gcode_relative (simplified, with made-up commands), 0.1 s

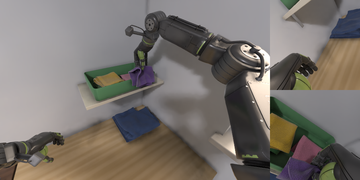R 612 -218 1261, -10 0 -99, 99 12 -10, 7, tips 6 37 123, 21 57 126, 4 61 127, -13 58 123, -27 53 109. L 445 220 1000, 9 -4 -99, -93 35 -10, 50, tips 15 -14 125, 21 -80 126, 4 -79 125, -13 -80 122, -28 -82 109. Base. Head -18 32. Camera 109 -27 1461, 80 -26 -53, -31 -95 0

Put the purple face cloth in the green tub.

T1 G91 G1 X8.5 Y0.8 Z-1.1 A0.0 B-1.1 C0.1 S0.0
T2 G91 G1 X0.0 Y0.0 Z0.0 A0.0 B0.0 C0.0 S50.5
